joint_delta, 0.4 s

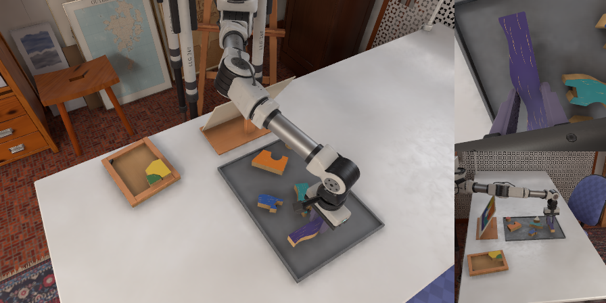R joints 30 97 -109 57 -73 78 105, 906 -36 59, 0 0 -100, -99 -16 0, 30. Torso joints 575. Base. Camera 1191 -417 852, -60 24 -77, 38 93 -1

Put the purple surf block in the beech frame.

R664547520687493488365470 B500500500
